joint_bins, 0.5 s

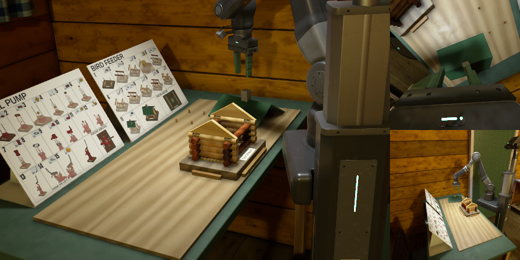R joints -39 34 91 0 56 -89, 463 241 199, -1 0 -100, 79 61 -1, 50. Torso joints 443. Base. Camera -1163 256 669, 92 10 -39, 8 -100 -6

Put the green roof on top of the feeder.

145 159 107 127 117 63 115 128 128 128 128
